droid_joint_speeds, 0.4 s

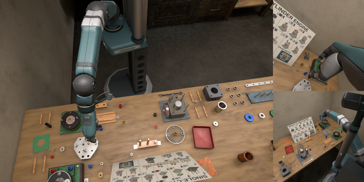R joints -69 50 51 39 0, 323 717 312, 2 5 -100, 36 93 5, 20, tips 15 22 124, 15 72 125, 6 44 74. Torso joints 674. Base. Camera 214 951 1014, -16 -47 -87, -94 33 -1

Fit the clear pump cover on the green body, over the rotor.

[0.00, 0.01, -0.01, 0.01, 0.00, 0.79, 0.000, 0.000, 0.000, 0.000, 0.000, 0.000, 0.000, 0.000, 0.000, 0.000, 0.102, 0.004, 0.181]
